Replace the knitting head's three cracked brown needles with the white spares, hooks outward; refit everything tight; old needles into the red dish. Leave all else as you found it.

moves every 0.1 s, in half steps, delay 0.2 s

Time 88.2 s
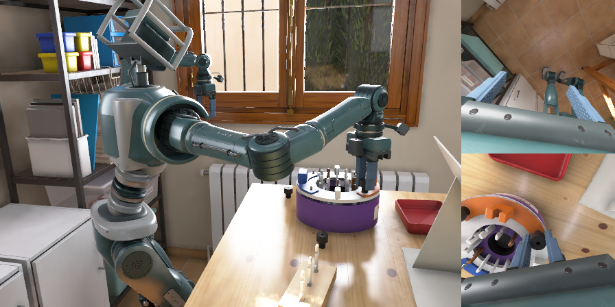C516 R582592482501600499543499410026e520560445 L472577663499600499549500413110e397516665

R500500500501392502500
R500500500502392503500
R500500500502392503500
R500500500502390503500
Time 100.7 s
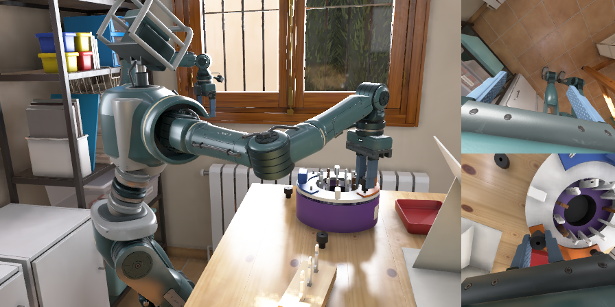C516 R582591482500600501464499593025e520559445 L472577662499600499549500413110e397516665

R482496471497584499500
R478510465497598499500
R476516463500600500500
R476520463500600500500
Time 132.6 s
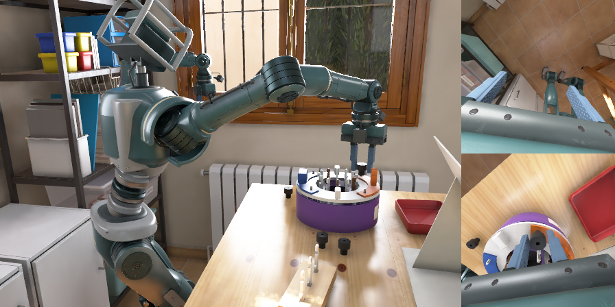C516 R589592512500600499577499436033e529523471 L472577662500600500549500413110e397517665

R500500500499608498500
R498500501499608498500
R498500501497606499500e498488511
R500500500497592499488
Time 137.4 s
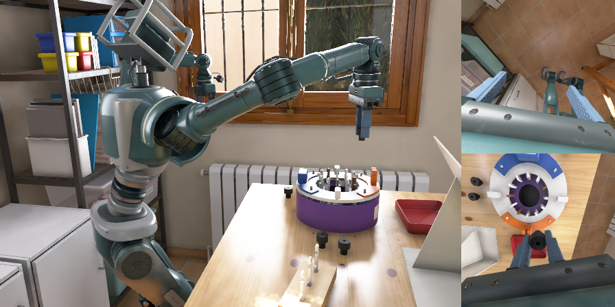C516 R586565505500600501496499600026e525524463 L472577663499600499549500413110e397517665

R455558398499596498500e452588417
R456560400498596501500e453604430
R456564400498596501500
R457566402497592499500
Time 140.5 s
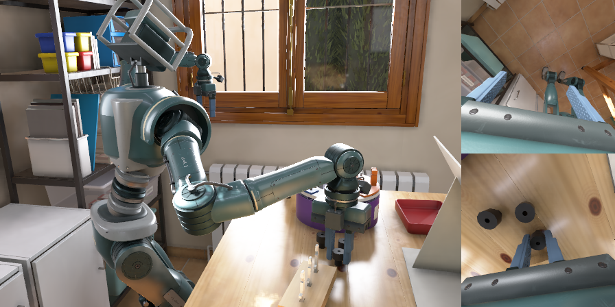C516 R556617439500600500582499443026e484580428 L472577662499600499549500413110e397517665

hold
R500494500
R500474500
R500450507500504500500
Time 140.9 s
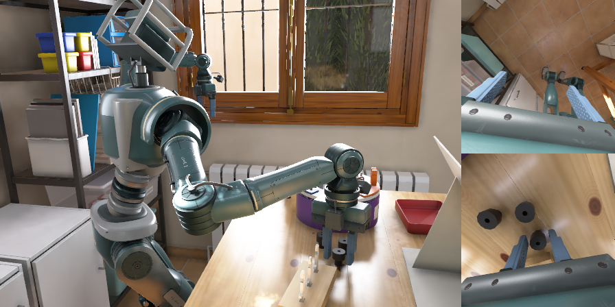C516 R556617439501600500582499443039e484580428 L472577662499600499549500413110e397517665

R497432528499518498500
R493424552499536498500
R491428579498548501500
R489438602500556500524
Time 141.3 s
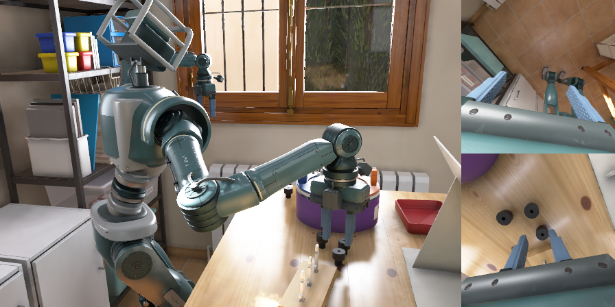C516 R555605443501600499576499435039e486578428 L472577662499600500549500413110e397517665

R488448612499558498500
R486456616500558500500
R485460618500558500500
R485464618502560499500
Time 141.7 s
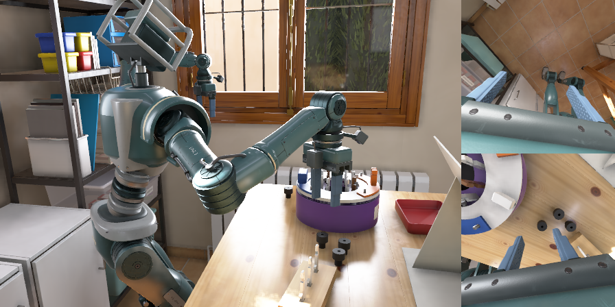C516 R553593462501600498548498412053e494570429 L472577662499600500549500413110e397517665

R484472621502560499500
R487480617502556499500
R487492603502548499500
R490504582502538499500
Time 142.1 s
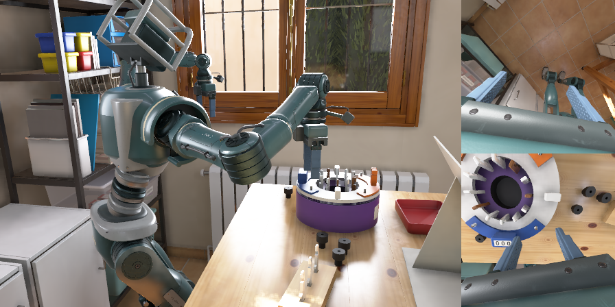C516 R549584491500600498499498400063e507557434 L472577662499600500549500413110e397517665

R495516548503522501500
R498520520
R499514506
hold
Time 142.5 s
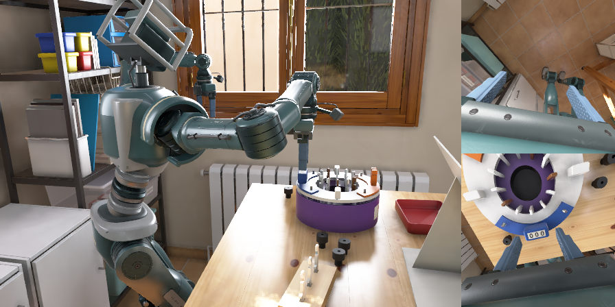C516 R547585506500600499476499403063e515547441 L472577663499600499549500413110e397517665

R501500502500500500500
hold
hold
R499508498500502500497
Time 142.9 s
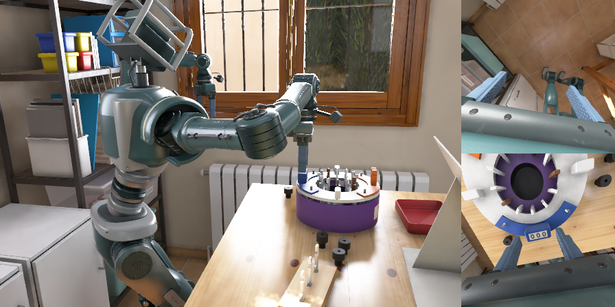C516 R547586506499600499476499403063e515547441 L472577662499600499549500413110e397517665

R499518498
R499530498
R500536500
R500528500
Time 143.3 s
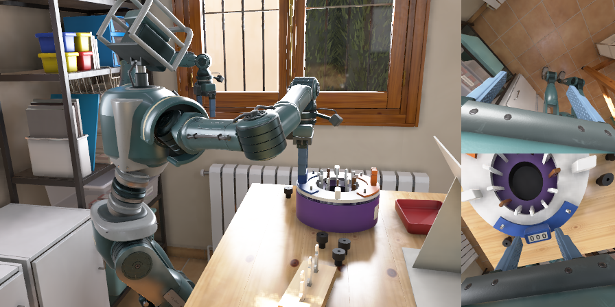C516 R547588506499600499475499403060e515548441 L472577662499600499549500413110e397517665

R500516500500500500460
R500508500500500500460
R500502500500500500460
R500502500500500500490
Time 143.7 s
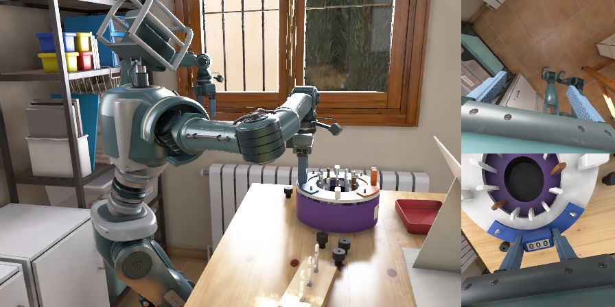C516 R547594506499600499475499403049e515549440 L472577662499600499549500413110e397517665

R500500500500500500490
R500486500500500500490
R498470501
R494458509
R485458521
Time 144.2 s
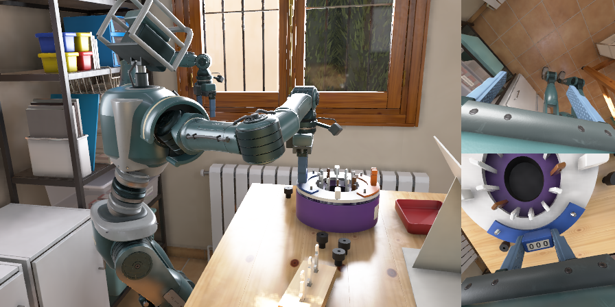C516 R547593506499600500475499403048e515549440 L472577662499600499549500413110e397517665

R465478546
R448506571500498500500
R438534582
R436554583500498500500
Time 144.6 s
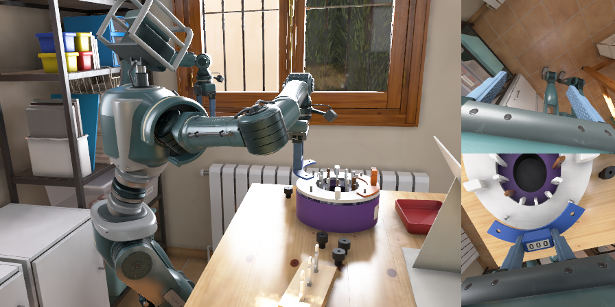C516 R545586510500600500475499403048e517544443 L472577662499600500549500413110e397517665

R444574573e537460559
R453588560e534460566
R468590539e527472558
R482582521503498501500e520482547
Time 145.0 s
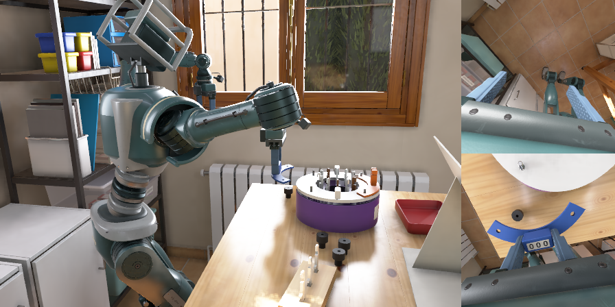C516 R531595527500600498477498403048e525535456 L472577662499600500549500413110e397517665

R492560510e512484535
R498538504e506484525
R500518500e501492513
hold
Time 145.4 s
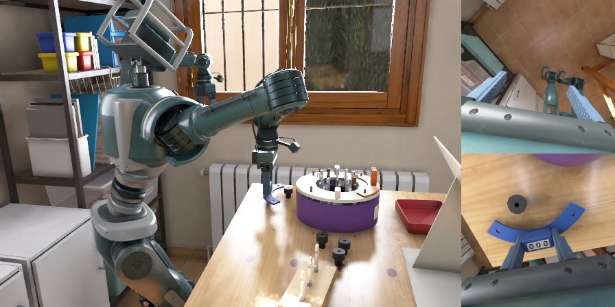C516 R525614535499600499477499403048e530529467 L472576662499600500549500413110e397516665

hold
R500500500
R500504500
R500510500
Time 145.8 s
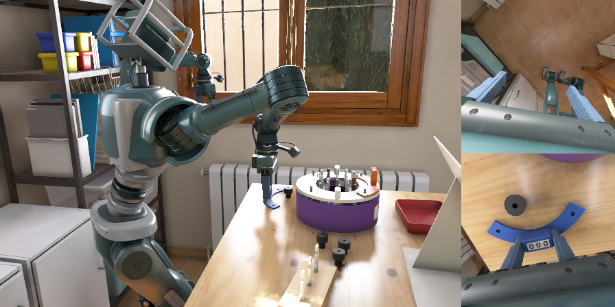C516 R525616535499600499477499403048e530528468 L472577662499600500549500413110e397517665

R500512500
R500500500
hold
hold
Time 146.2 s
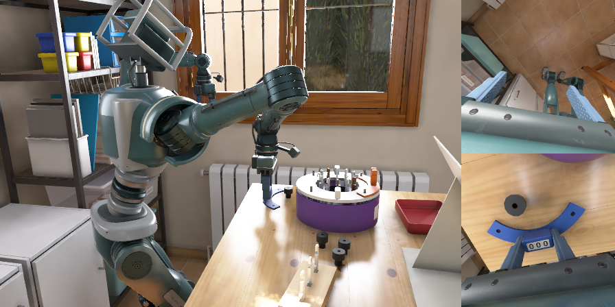C516 R525617535499600500477499403048e531528469 L471576662500600500549500413110e397517665

hold
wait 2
R502500499500500500515
hold
hold
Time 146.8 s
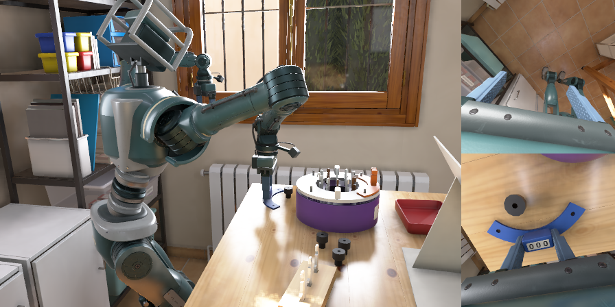C516 R525617535499600499477499403048e531528469 L472577662499600499549500413110e397517665

hold
R500488500
R500468500
R507444496
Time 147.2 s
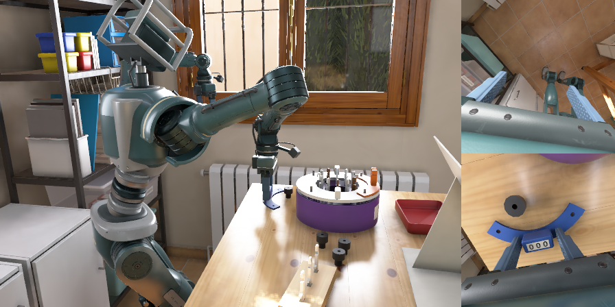C516 R526617535499600499477499403063e530528468 L472577662499600499549500413110e397517665

R522422486
R545416474498502501500e469498451
R569422459e472514449
R587434450498500501479
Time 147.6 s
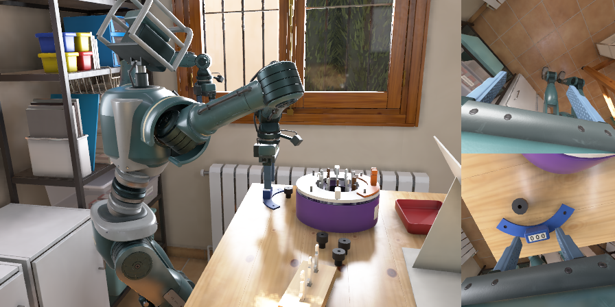C516 R528605533500600500477500403063e526525463 L472577663499600499549500413110e397517665

R593444446
R598454442
R602460440500502500500
R604466439e502506499
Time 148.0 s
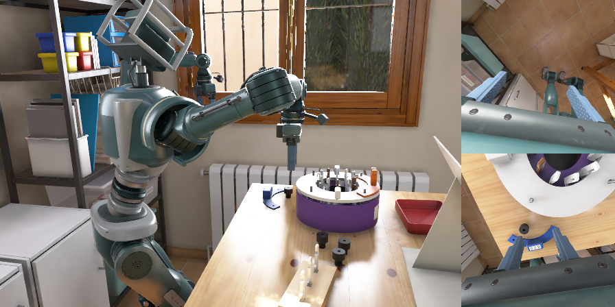C516 R545590523499600500477499403049e521528453 L472577662500600499549500413110e397517665

R604470439e510504508
R604476439e516500518
R606484440
R598496445
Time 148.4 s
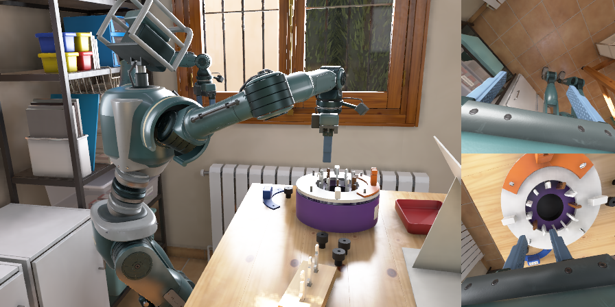C516 R567582510499600500476500403042e520530452 L472577662500600499549500413110e397517665

R582508453497502499500
R557518466
R530524484499500498500
R511522495
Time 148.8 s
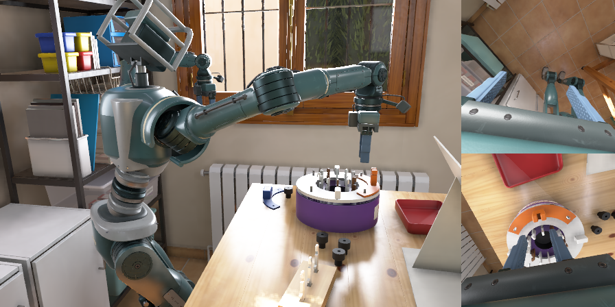C516 R588580498499600500476500403042e525529459 L472577662499600499549500413110e397517665

R503512498
hold
hold
hold
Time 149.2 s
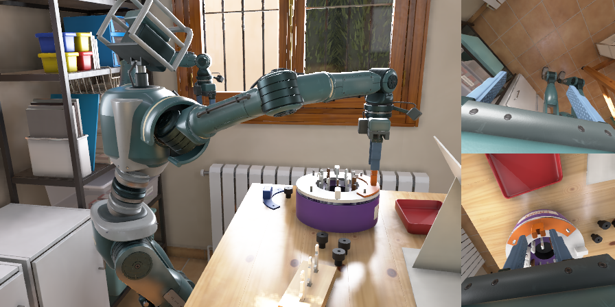C516 R592584495499600500476499403042e526530460 L472577662499600499549500413110e397517665

R502508499500500500497
R502518496
R502530496
R502536499
R500528500
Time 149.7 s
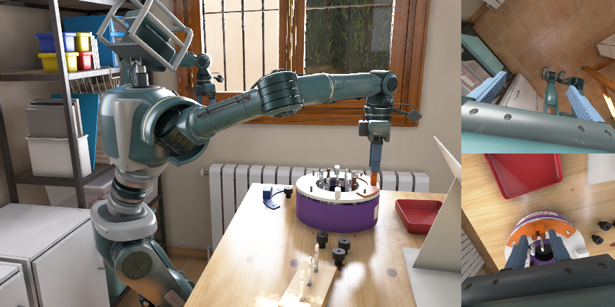C516 R592586495500600499476499403039e527531460 L472577662499600499549500413110e397517665

R500518500500500500462
hold
R500502500
hold
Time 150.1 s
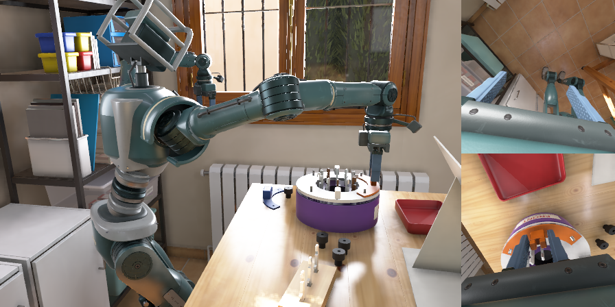C516 R592592495499600499476499403030e527532459 L472577662499600499549500413110e397517665

hold
Re500492504
Re498478511
Re496468517
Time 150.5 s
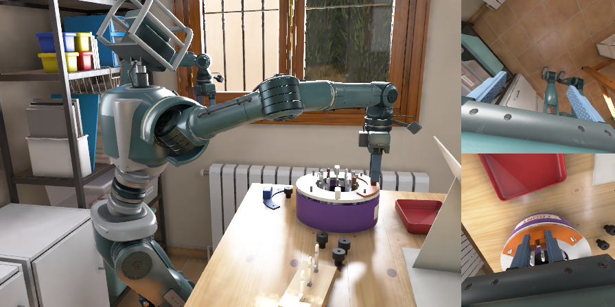C516 R592592495499600500476500403026e527532459 L472577662499600499549500413110e397517665

Re496466519
Re495466522
Re496466524
Re495466527
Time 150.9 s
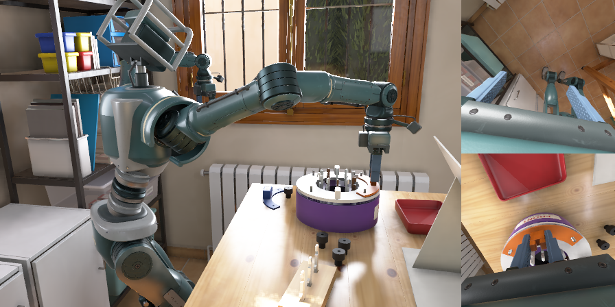C516 R592592495500600500476500403026e526527462 L472577662499600499549500413110e397517665

R500498500e497470525
R500486500e496484512
R500472500e494490502
R492458495e489488493
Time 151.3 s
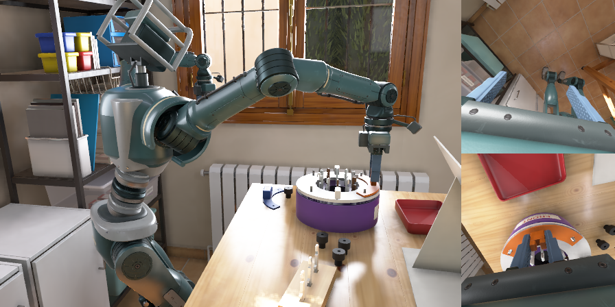C516 R592591495500600499476499403026e525520467 L472577662499600500549500413110e397517665

R482448490
R455450474
R428456458
R409468446498500501500
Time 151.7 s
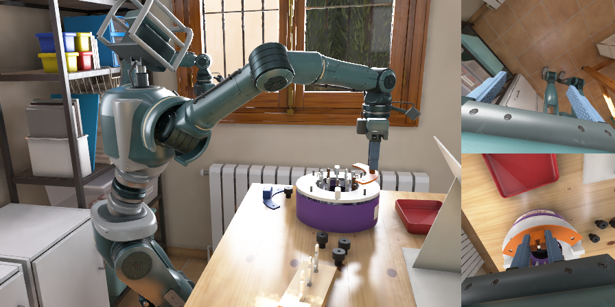C516 R590583494500600499476499403026e522517466 L472577662499600499549500413110e397517665

R403482443
R401496444e415514421
R402510446e410510436
R405526447e409508449
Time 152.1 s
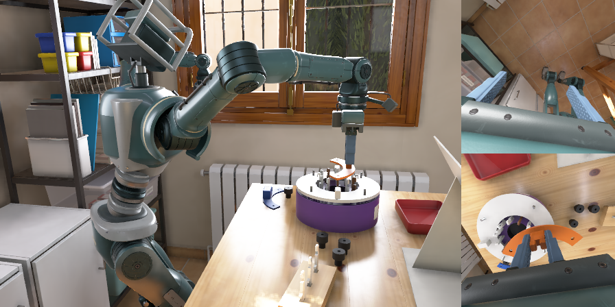C516 R569576482500600499476500403026e506515449 L472577662499600499549500413110e397517665

R407540447e409504461
R417560451e416500472
R427578459
R445590469
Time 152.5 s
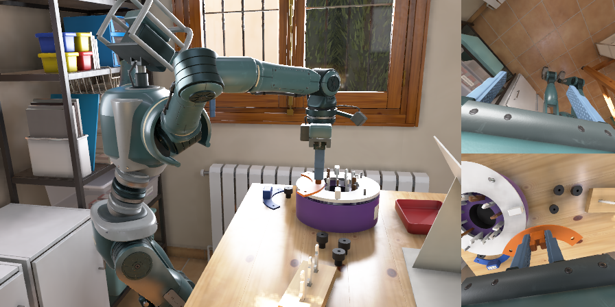C516 R549583471500600499477499403026e486518437 L472577662499600499549500413110e397517665

R462596477
R477588486
R490574495
R496550498
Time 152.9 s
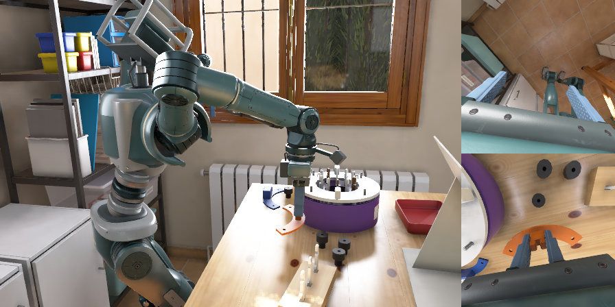C516 R539601466499600499477499403026e477518434 L472577662499600499549500413110e397517665

R497530499
R500514500
hold
hold
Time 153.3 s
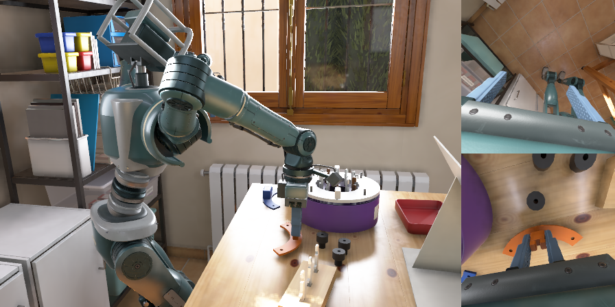C516 R537613465499600499477499403026e480521434 L472577662499600499549500413110e397517665

hold
R500502500
R500506500
R500510500
R500512500
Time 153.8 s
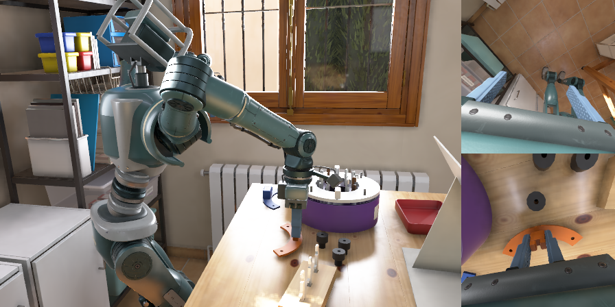C516 R537614465499600499477499403026e481521434 L472577662499600499549500413110e397517665

R500498500
hold
hold
R500500500
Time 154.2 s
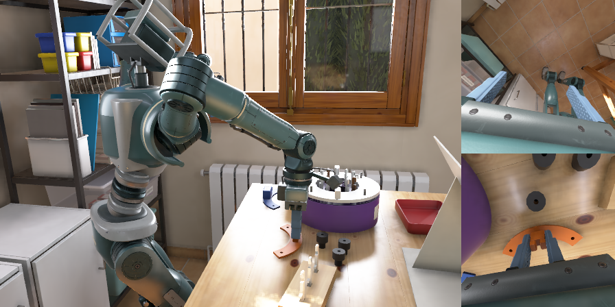C516 R537614465499600499476499403026e481521433 L472577662499600500549500413110e397517665

hold
hold
R500500500500500500516
hold
hold
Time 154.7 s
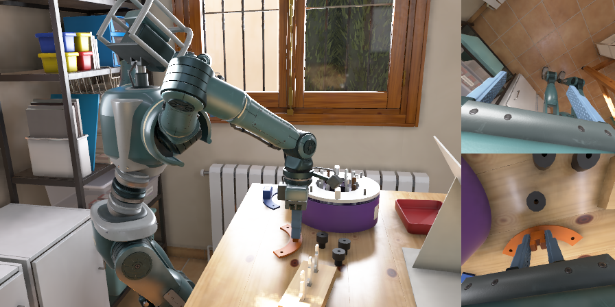C516 R537615465499600499477499403026e481521434 L472577662499600499549500413110e397517665

hold
R500496500
R500480500
R501458502
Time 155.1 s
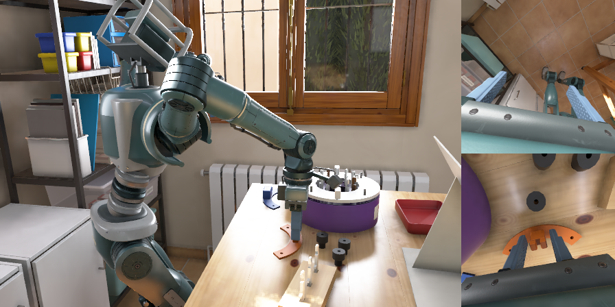C516 R537614465499600499477499403042e481521434 L472577662499600499549500413110e397517665

R503434508
R511418517
R529420543
R546432568500500500500
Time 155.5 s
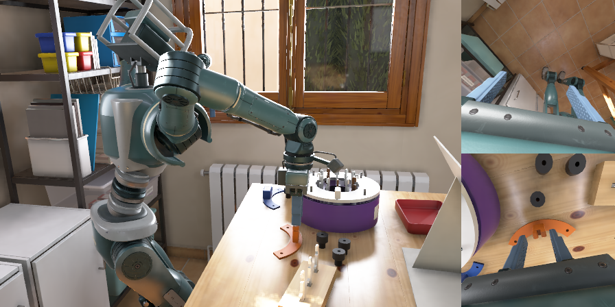C516 R538603466499600499477499403042e478519434 L472577662499600499549500413110e397517665

R555448583
R559458590
R560468592
R559476590
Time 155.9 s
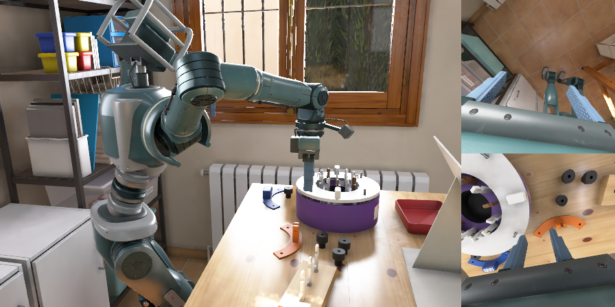C516 R548589481499600499477499403042e487519436 L472577662499600500549500413110e397517665

R559484593e576464575
R562488598
R564494601
R562502598
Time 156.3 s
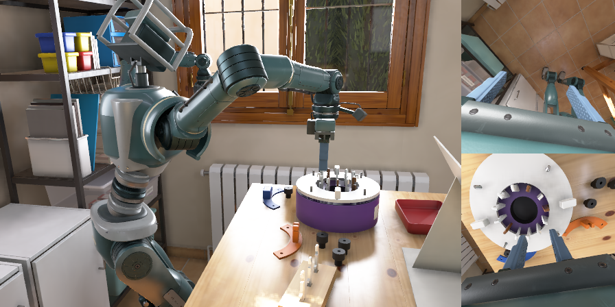C516 R561583501499600498476498403042e506517448 L472577662499600500549500413110e397517665

R551512584e553496580
R542522566e546518554
R526526538e532522527
R511526514
